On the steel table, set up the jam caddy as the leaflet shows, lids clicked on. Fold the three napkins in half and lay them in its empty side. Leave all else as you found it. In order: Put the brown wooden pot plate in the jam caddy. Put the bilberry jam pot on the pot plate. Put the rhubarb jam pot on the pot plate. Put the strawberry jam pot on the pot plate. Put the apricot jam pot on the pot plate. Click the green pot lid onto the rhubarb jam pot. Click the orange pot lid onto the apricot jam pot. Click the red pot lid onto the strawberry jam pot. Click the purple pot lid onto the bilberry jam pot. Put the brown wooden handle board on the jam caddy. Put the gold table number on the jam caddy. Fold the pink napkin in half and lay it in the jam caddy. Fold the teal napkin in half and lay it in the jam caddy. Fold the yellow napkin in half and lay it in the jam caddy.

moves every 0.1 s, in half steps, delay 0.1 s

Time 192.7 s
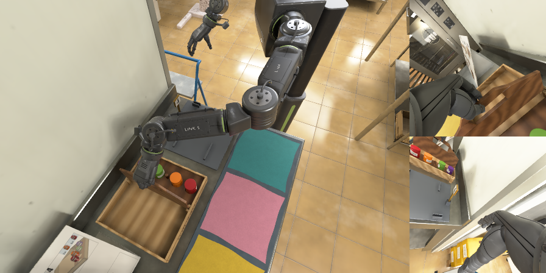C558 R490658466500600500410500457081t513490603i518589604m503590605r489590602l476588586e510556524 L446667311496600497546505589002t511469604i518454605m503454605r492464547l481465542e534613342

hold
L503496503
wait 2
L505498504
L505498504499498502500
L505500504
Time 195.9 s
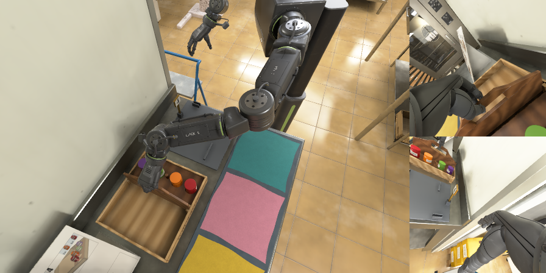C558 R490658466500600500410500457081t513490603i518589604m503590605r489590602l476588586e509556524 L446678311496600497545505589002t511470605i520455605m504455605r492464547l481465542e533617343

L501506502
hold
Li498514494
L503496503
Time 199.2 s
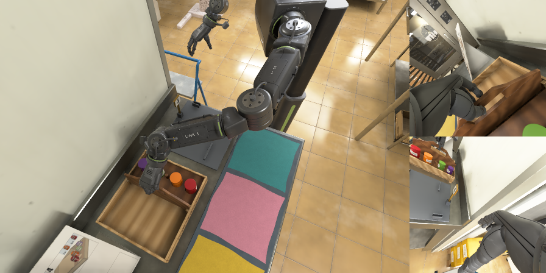C558 R490658466500600500410500457081t513490603i518589604m503590605r489590602l476588586e510556524 L446681311496600497545505589006t511473605i522454605m500454604r492464547l481465542e532617344

Lt500502500i500496500m500497500
Lt501507499i500490500m500489500r500502502l500501501
Lt501507499i499489500m502488501r500502505l501502504
Lm503491501r500501504l501503504
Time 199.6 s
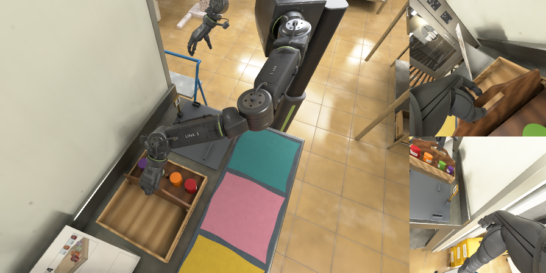C558 R490658467500600500410500457081t513490603i518589604m503590605r489590602l476588586e510556524 L446680311496600497545505589020t511478604i521445605m501445604r492466549l481466544e532617344

Lt501503500r500500503l501501505
Lt501501500i499499500m503499500r500500502
hold
L504494501t500501500i499499500m502499500r500500502l500500502
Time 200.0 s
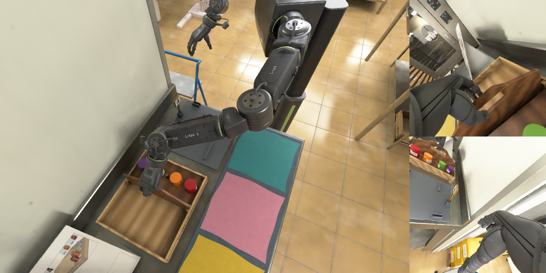C558 R490658466500600500410500457081t513490603i518589604m503590605r489590602l476588586e510556524 L446680311496600497545505589026t512480604i520441605m504441605r492466553l482467548e532617344

L504474501i500499500
L503452503t500502500i500498500m500498500r500500502
L503436503
L501434502m500499500
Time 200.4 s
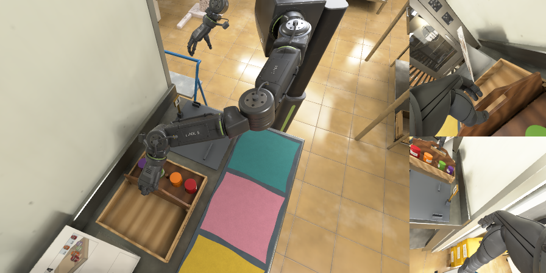C558 R490658466500600500410500457081t513490603i518589604m503590605r489590602l476588586e510556524 L447674311496600497545505589030t512482604i520440605m505440605r492466555l482467550e534615343

L501452502r500500501
hold
hold
hold
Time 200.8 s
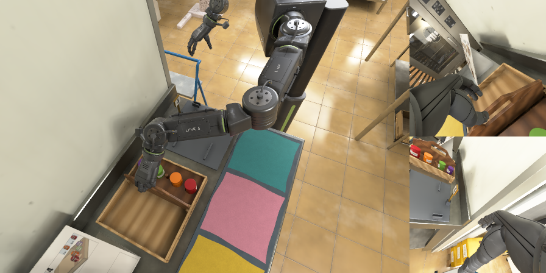C558 R490658466500600500410500457081t513490603i518589604m503590605r489590602l476588586e510556524 L446669311496600497545505589030t512482604i520439605m505439605r492466555l482467550e534614342

hold
hold
L506484516500504500500
L507470533501510498500t500501500i500499500m500499500
L509458555499518496500
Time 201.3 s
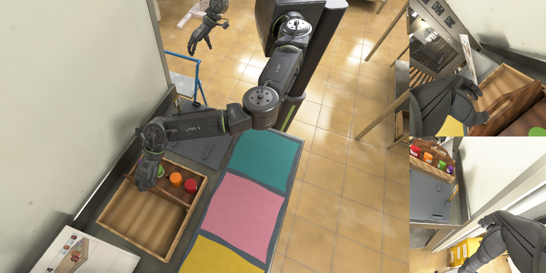C558 R490658466500600500410500457081t513490603i518589604m503590605r489590602l476588586e510556524 L447667313496600497547505588030t512482604i520439605m505439605r492466555l482467550e535613342

L511454570499524496500
L515464584501534496500
L518476590501540496500
L520486595503544497500
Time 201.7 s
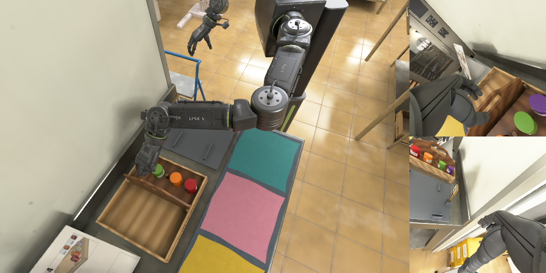C558 R490658466500600500410500457081t513490603i518589604m503590605r489590602l476588586e510556524 L449661326498600497561504579032t512483604i520438605m505438605r492466555l482467550e540611339

L520490595503546497500
L520492597503546497500e522490490
L520494597502546499500
L520494597502546499500
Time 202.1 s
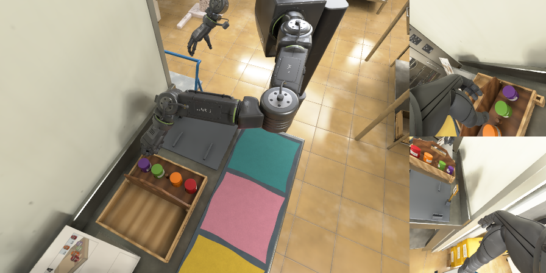C558 R490658466500600500410500457081t513490603i518589604m503590605r489590602l476588586e510556524 L452659342499600498580502560032t512483604i520438605m505438605r492466555l482467550e545610337

L520494597502546499500
L520494597503546497500
L519496599503546497500
L519498601502546499500
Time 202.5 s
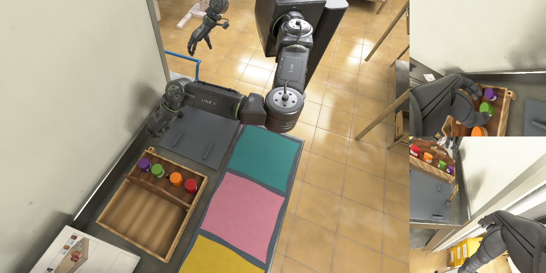C558 R490658466500600500410500457081t513490603i518589604m503590605r489590602l476588586e509556524 L455659358500600499593501537032t512483604i520438605m505438605r492466555l482467550e547610337

L517502601501546498500
L516502603500548500500
L516504603500548500500
L516504603502546501500
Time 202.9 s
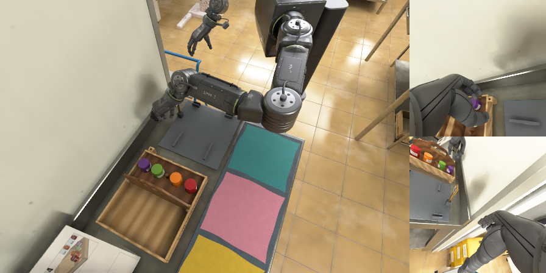C558 R490658466500600500410500457081t513490603i518589604m503590605r489590602l476588586e509556524 L457659373500600499599500513032t512483604i520438605m505438605r492466555l482467550e546610337

L514504602502546499500e470498510
L514504602502546499500e468494511
L515504600500546500500
L515504600500546500500
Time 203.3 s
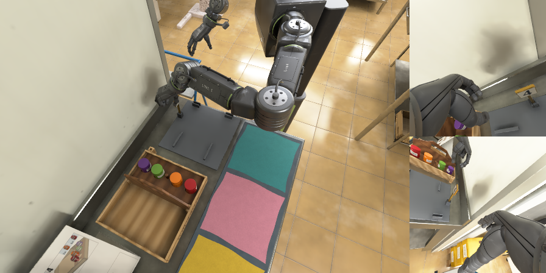C558 R490658466500600500410500457081t513490603i518589604m503590605r489590602l476588586e510556524 L459660392500600500598500482032t512483604i520438605m505438605r492466555l482467550e540610339

L516508596500544500500
L515520585502536501500
L514534567502526501500
L511540547502516501500
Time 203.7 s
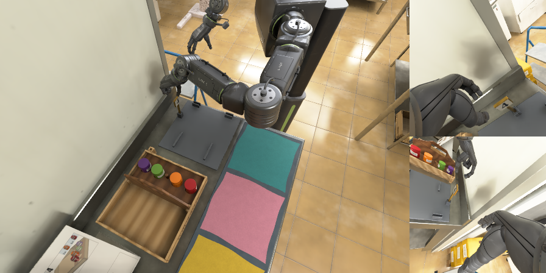C558 R490658467500600500410500457081t513490603i518589604m503590605r489590602l476588586e510556524 L461663406500600500592500461032t512483604i520438605m505438605r492466555l482467550e534612342

L510536530500510500500
L506522516
hold
hold
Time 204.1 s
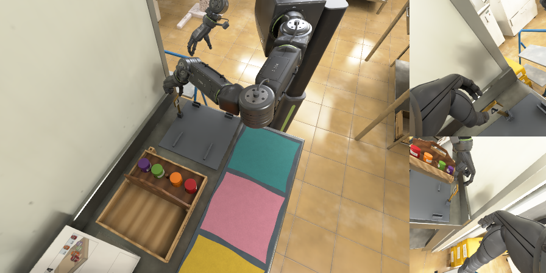C558 R490658466500600500410500457081t513490603i518589604m503590605r489590602l476588586e510556524 L462668410500600500590500457032t512483604i520438605m505438605r492466555l482467550e532614343

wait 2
L501504502t500499500i500501500m500501500
L501512502t500498500i500502500m500502500
L501520502t501493499i500503499m500503499
L501526502t500499500i500502500m500502500
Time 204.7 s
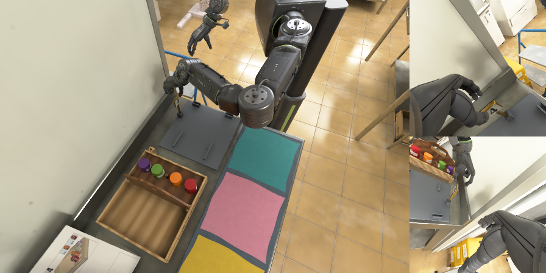C558 R490658466500600500410500457081t513490603i518589604m503590605r489590602l476588586e510556524 L462670410500600500590500457030t512482604i520440605m505440605r492466555l482467550e532614344

L501532504t501497500i500502500m500502500
L499534504t501490498i499505499m500505499r500500498l500500498
L499532504t500501500i500500501m500499500r500501500l500500501
L501528502t500494499i500503499m500503499r500500499l500500499
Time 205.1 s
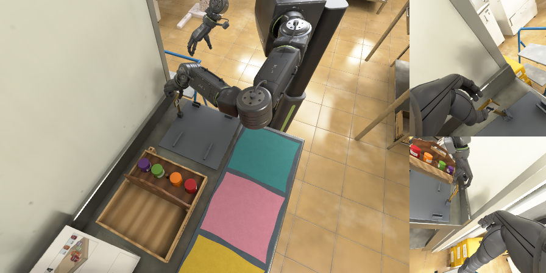C558 R490658466500600500410500457081t513490603i518589604m503590605r489590602l476588586e510556524 L462675410500600500590500457018t513475603i519444605m505444604r492466555l482467549e531617344

L501520502t499504502i501500501m500500501r500500501l500500501
L501514502t500494499i500504499m500504499
Lt501484495i499508498m500508498r500500498l501499498
L501502502t500503500i500499500m500499500r500500501l501500500
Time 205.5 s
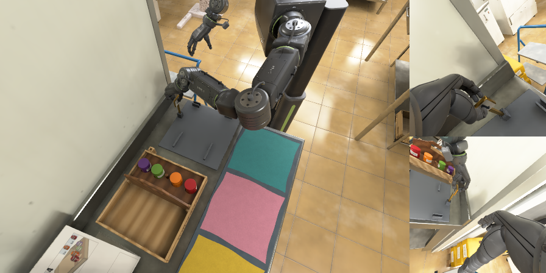C558 R490658466500600500410500457081t513490603i518589604m503590605r489590602l476588586e510556524 L462679410500600500590500457016t513474604i520445605m505445604r492466555l482467550e531618345

Lr500500501l500500501
Lt499512503i501494502m500495502
Lt500505501i500498500
hold
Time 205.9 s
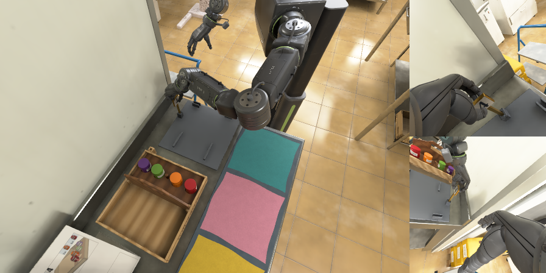C558 R490658466500600500410500457081t513490603i518589604m503590605r489590602l476588586e510556524 L462679410500600500590500457022t512478604i520443605m505444605r492466556l482467550e531618345

Lt500494500i500506500m500505500
Lt500495500i500504500
Li500504500m500505500
Lt500496500i500505500m500505500
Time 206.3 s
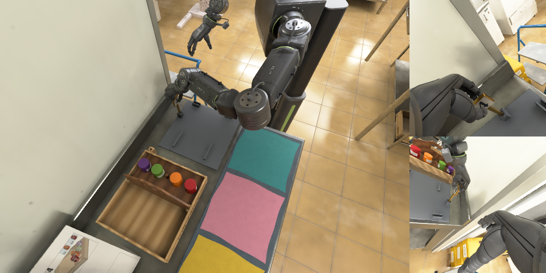C558 R490658466500600500410500457081t513490603i518589604m503590605r489590602l476588586e510556524 L462679410500600500590500457013t513473604i520447605m505448605r492466556l482467550e531618345

Lm500505500
Lt500496500i500505500m500505500
Lt500496500i500505500m500506500
Lt500501500i500506500m500506500
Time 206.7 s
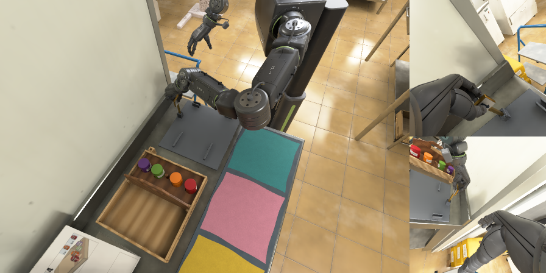C558 R490658466500600500410500457081t513490603i518589604m503590605r489590602l476588586e510556524 L462679410500600500590500457006t513471605i520452606m505453606r492466556l482467550e531618345

Lt500496499i499502499m500502499
Lt501486495i498504497m499504496r500500498l501500498
Lt502477491i498506496m499506495
Lt503478491i498508496m499509495r500500497
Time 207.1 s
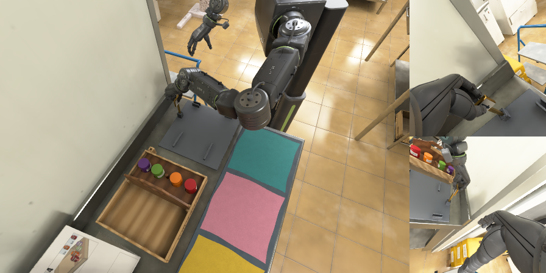C558 R490658466500600500410500457081t513490603i518589604m503590605r489590602l476588586e510556524 L462679410500600500590500457003t513469604i520453605m505454605r492466554l482467549e531618345

Li498510496l501500498
Lt502481492r500500498
Lr500500498l500500498
Lr500500498l500500498
hold
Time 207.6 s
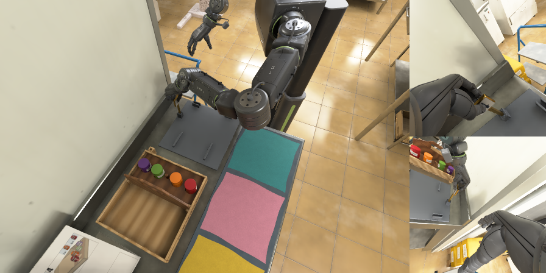C558 R490658466500600500410500457081t513490603i518589604m503590605r489590602l476588586e510556524 L462679410500600500590500457003t513469604i519453605m505454605r492466551l483467546e531618345

Lr500500498l500500498
L503496503
L503484503
L501470502r500499498l500499499
L500450500e501476496
L499436496e504470495
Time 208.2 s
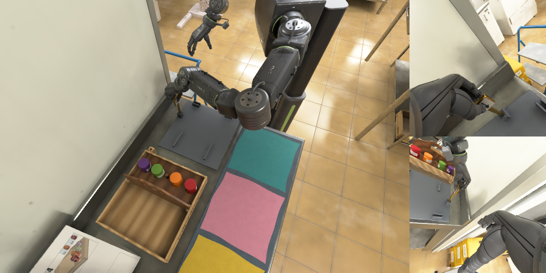C558 R490658466500600500410500457081t513490603i518589604m503590605r489590602l476588586e510556524 L462677411500600500590500457003t513469604i519453605m505454605r492466549l482467544e531618345

L492428483e509468492
L484430468e513470489
L473448449r499499499l500499499
L465470434500502500500
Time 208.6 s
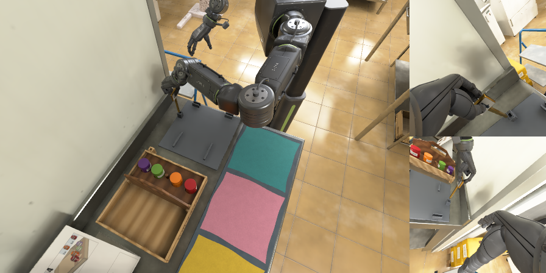C558 R490658467500600500410500457081t513490603i518589604m503590605r489590602l476588586e509556524 L460665407500600500590500457003t513469604i519453605m505454605r492466548l482466544e533611343

L461486426500504500500
L460494424
L460496424
L460496424500502500500
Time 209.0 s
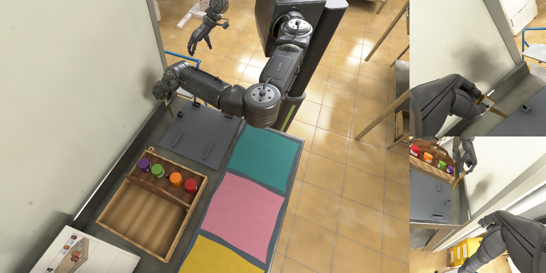C558 R490658466500600500410500457081t513490603i518589604m503590605r489590602l476588586e509556524 L453663394500600500590500455003t513469604i519453605m505454605r491465547l482465543e535611342

L458496421
L458496421500504500500
L458498423
L460498424
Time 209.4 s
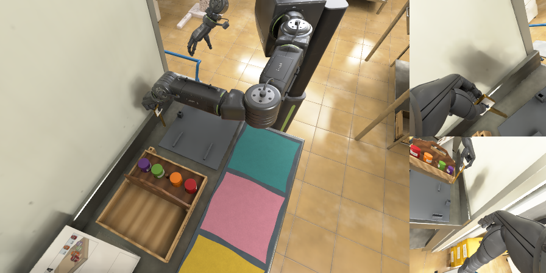C558 R490658466500600500410500457081t513490603i518589604m503590605r489590602l476588586e510556524 L446662382501600501589500454003t513469604i519453605m505454605r491465547l482465543e535612342

L460498424498502501500
L461500424498502501500e470504516
L465504434499504502500e470504518
L470508444
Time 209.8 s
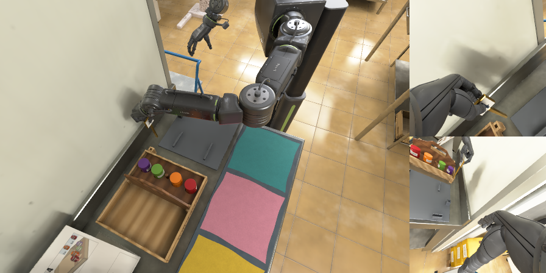C558 R490658466500600500410500457081t513490603i518589604m503590605r489590602l476588586e509556524 L439663369501600500588499453003t513469604i519453605m505454605r491465547l482465543e531613344

L479512458
L486510471498502501500t501481492r500499500
L494506486
hold
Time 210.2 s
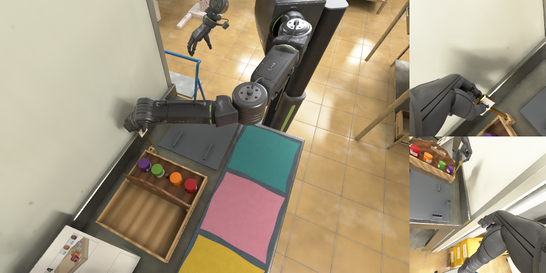C558 R490658466500600500410500457081t513490603i518589604m503590605r489590602l476588586e509556524 L434665360500600500587500451003t512469604i519453605m505454605r491464547l482465543e527614347

hold
hold
L504502501499498502500
L506508502501498504500
L508514502500498506500
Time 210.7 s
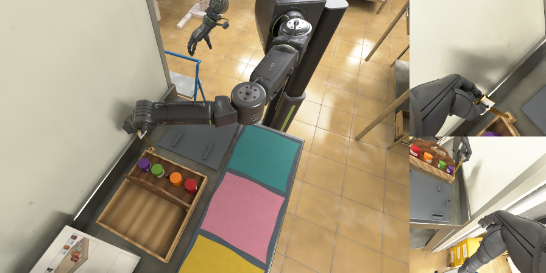C558 R490658466500600500410500457081t513490603i518589604m503590605r489590602l476588586e509556524 L433665359499600500587500451003t512469604i519453605m505454605r491464547l482465543e527614346

L508514502500498506500
L508510502
hold
hold
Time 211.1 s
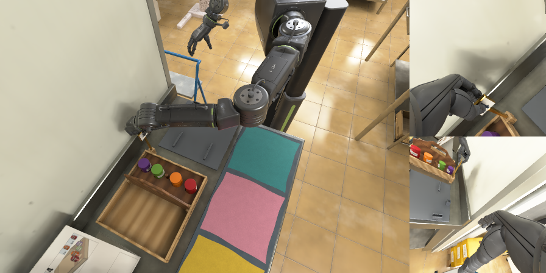C558 R490658466500600500410500457081t513490603i518589604m503590605r489590602l476588586e509556524 L434668359497600500588503452003t512469604i519453605m505454605r491464547l482465543e529615345

hold
L501500502
L501504502
L501506504
L501506504
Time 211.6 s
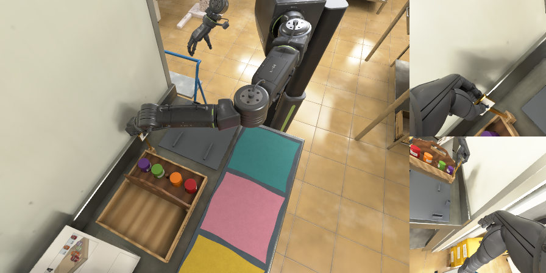C558 R490658466500600500410500457081t513490603i518589604m503590605r489590602l476588586e509556524 L434669359496600500588503452003t512469604i519453605m505454605r491464547l482465543e529616345

L503506503
L503508503
L503508503
L501508502i499509496
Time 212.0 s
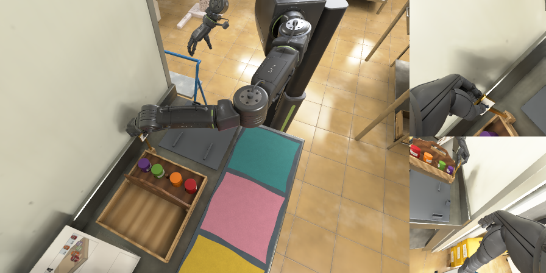C558 R490658466500600500410500457081t513490603i518589604m503590605r489590602l476588586e509556524 L434670359496600500588503452003t512469604i519453605m505454605r491464547l482465543e529617346

hold
hold
hold
hold
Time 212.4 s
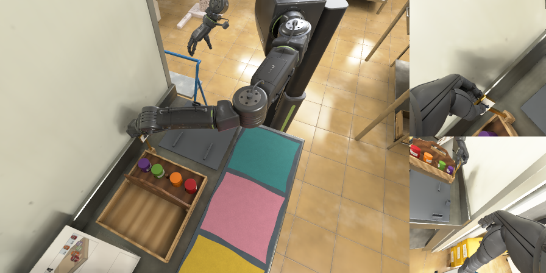C558 R490658466500600500410500457081t513490603i518589604m503590605r489590602l476588586e509556524 L434672359496600500588503452003t512469604i520454605m505454605r491464547l482465543e528617346

L503500503
L503504503
L503508503
L503512503
L503514503
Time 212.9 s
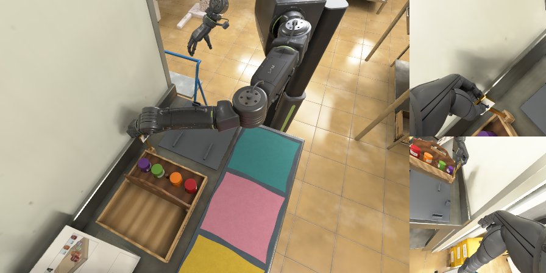C558 R490658466500600500410500457081t513490603i518589604m503590605r489590602l476588586e509556524 L434673359496600500588503452003t512469604i520454605m505454605r491464547l482465543e528618346

L504516501
L504518501
L504518501
L503518503
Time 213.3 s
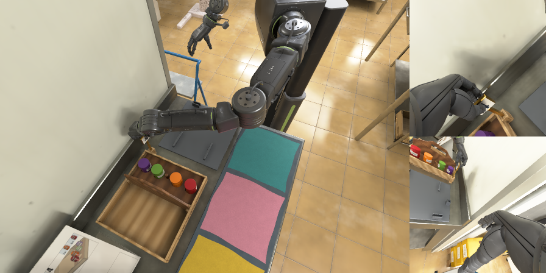C558 R490658466500600500410500457081t513490603i518589604m503590605r489590602l476588586e509556524 L434676359496600500588503452003t512469604i520454605m505454605r491464547l482465543e528619346

L503518503
L503516503
L503512503
L503508503i498508497m499511494
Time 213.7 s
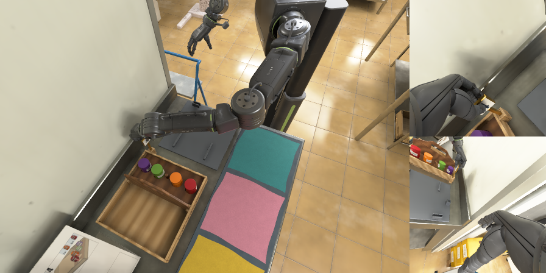C558 R490658466500600500410500457081t513490603i518589604m503590605r489590602l476588586e509556524 L434679359496600500588503452003t512469604i520454605m505454605r491464547l482465543e528620347

L503506503
hold
L502506501
hold
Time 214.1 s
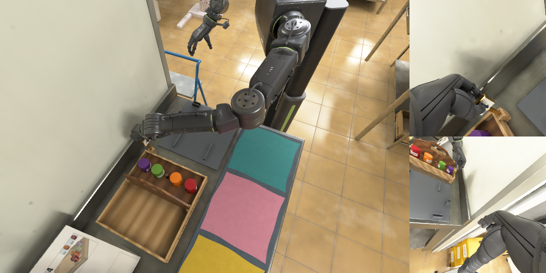C558 R490658467500600500410500457081t513490603i518589604m503590605r489590602l476588586e509556524 L434680359496600500588504452003t512469604i520453605m503454605r491464547l482465543e528621347

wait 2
L501502502t501486495i498507498m501508497
L501498502t500495498i499502499m501503499
Lt500501500i500499500m500499500
L503498503t500501500i501499500
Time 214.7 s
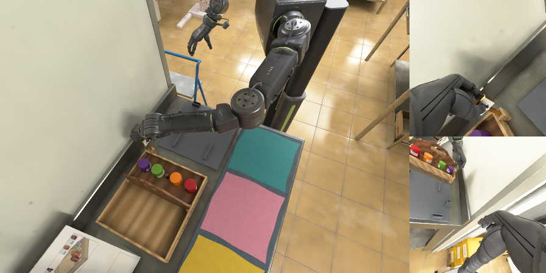C558 R490658466500600500410500457081t513490603i518589604m503590605r489590602l476588586e509556524 L434679359496600500588503452004t512470604i520453605m504454605r491464547l482465543e528621347

Lt500501500i501498500m499498500
Lt500502500i500497500m499498500
Lt500505500i500494500m499493500r500501501l500500501
Lt501509500i500491500m500490500r500501504
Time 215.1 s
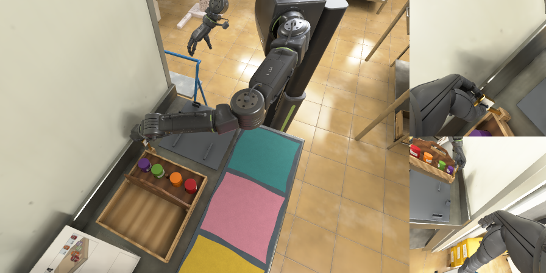C558 R490658466500600500410500457081t513490603i518589604m503590605r489590602l476588586e509556524 L434680359496600500588503452009t512472604i520450605m503451605r491464547l482465543e528621347

Lt501507500m501492500r500501503l500502504
Lm502495500r500501505l500501503
Lr500501504l501501505
Lr500501504l501501503
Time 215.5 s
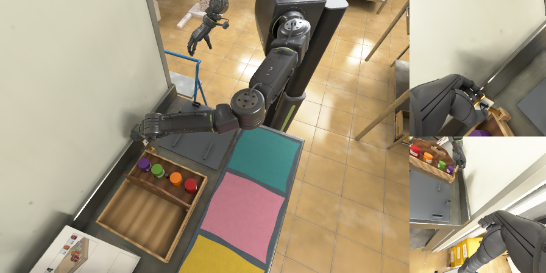C558 R490658466500600500410500457081t513490603i518589604m503590605r489590602l476588586e509556524 L434680359496600500588503452025t513479604i520442605m504442605r492466552l481466546e528621347

Lr500500502
L502494501t500501500i499499500r500500502l500500501
L502484501r500500501l500500501
L501472502t500501500i500499500m500499500
